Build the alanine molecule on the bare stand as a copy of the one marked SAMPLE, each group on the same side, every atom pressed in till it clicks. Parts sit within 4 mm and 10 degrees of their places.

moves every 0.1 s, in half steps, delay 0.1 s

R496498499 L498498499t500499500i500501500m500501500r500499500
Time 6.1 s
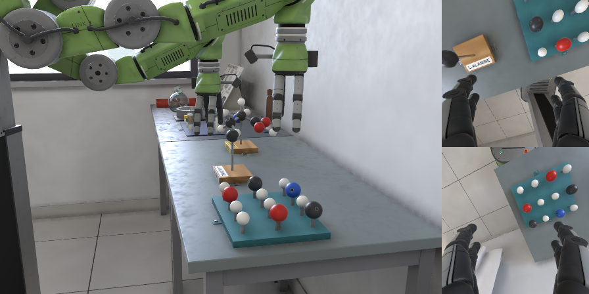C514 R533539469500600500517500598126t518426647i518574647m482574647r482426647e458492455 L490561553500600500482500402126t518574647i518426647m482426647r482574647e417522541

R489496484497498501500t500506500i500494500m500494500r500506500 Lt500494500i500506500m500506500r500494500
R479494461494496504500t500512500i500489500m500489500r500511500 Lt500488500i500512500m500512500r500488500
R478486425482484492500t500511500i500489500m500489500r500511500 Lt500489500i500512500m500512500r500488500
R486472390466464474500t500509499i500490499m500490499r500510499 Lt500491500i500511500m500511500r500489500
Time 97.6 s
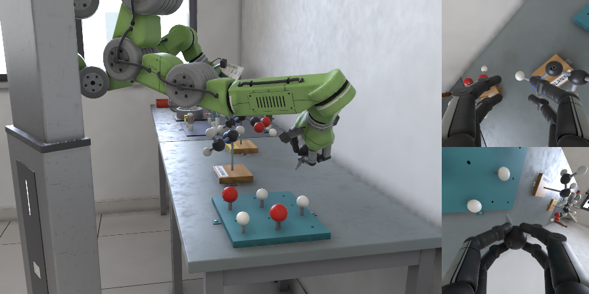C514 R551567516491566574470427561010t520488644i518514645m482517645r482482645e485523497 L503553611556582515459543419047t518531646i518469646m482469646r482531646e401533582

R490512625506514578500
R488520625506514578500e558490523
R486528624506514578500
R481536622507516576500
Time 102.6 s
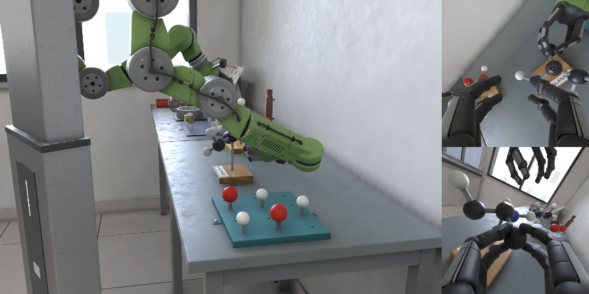C514 R522582585444509583573457553010t521489644i518514645m482517645r482482645e495535516 L503553611556582515459543419047t518531646i518469646m482469646r482531646e401533582

hold
R500498500t498522488i500464478m500462478r500539477
R497498501t499509496i500485494m500484494r500517494
Rt500499500i500500501m500500501r500500501e496510499
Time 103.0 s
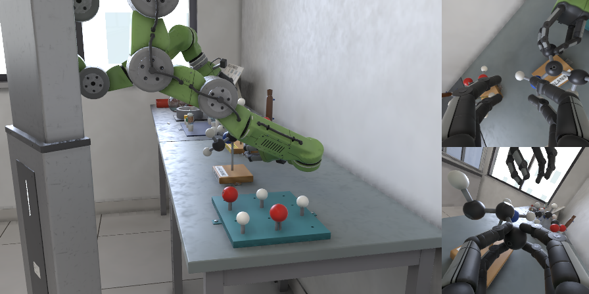C514 R522582585444509583573457553011t521488644i518515645m482517646r482482646e495535516 L503553611556582515459543419047t518531646i518469646m482469646r482531646e401533582

Rt500499500i500501500m500501500r500499500
Rt500499499i500501499m500501499
R498498499t499499499i500502499m500501499r500500499
R506498487t499496500i500506500m500504500r500497500
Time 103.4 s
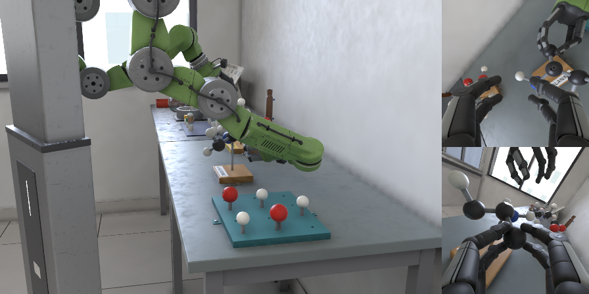C514 R522582585444509583573457553016t521485644i518517645m482519646r482479646e494535516 L503553611556582515459543419047t518531646i518469646m482469646r482531646e401533582

R515496473501500498500t499486502i500514501m500512501r500489500
R525494458503504491500t498483502i500514501m500514500r500487500
R530490447507508479500t498489501i500509501m500509500r500493500
R530486434513510462500m500503500
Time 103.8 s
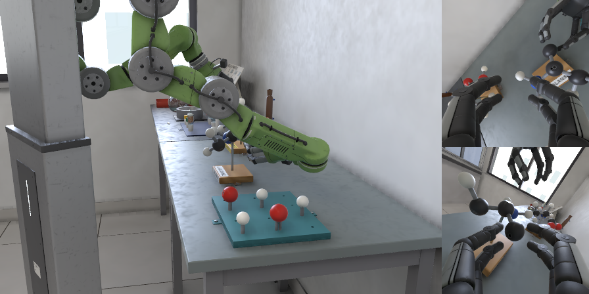C514 R528581577448511585571450550045t519469646i518530646m482532646r482468646e495535512 L503553611556582515459543419047t518531646i518469646m482469646r482531646e401533582

R525482424516508444500m500499500r500501500
R516482419516506432500t500500501
R504484417514506427500
R492488415510504425500
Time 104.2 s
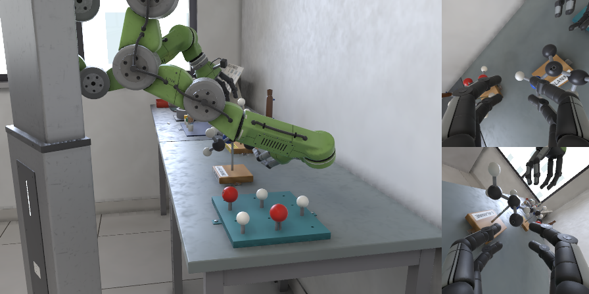C514 R532578560461523589542418539046t518469647i518531647m482531646r482468646e485535506 L503553611556582515459543419047t518531646i518469646m482469646r482531646e401533582

R482492414508504425500
R474494412502504425500
R467496409495504425500
R462494410489504425500
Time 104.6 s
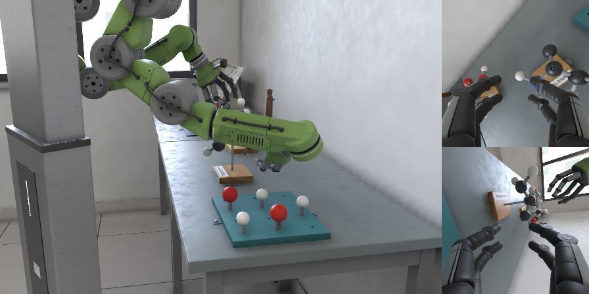C514 R528577541482538591494408538046t518469647i518531647m482531646r482468646e467536504 L503553611556582515459543419047t518531646i518469646m482469646r482531646e401533582

R459490413484502427500
R454482417475500429500
R449478420466498432500
R449474418457498437500
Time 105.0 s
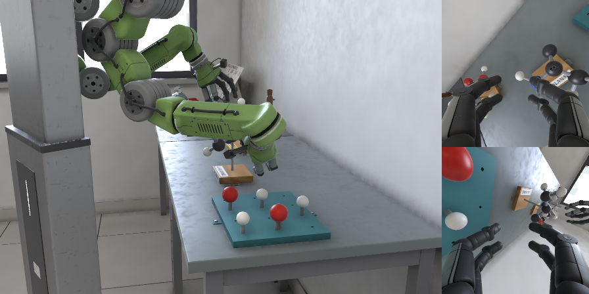C514 R520574523509556582451431553046t518469647i518531647m482531646r482468646e450535513 L503553611556582515459543419047t518531646i518469646m482469646r482531646e401533582

R452476415453498444500
R451492412451498456500
R447516417455498470500
R446550453474494489500
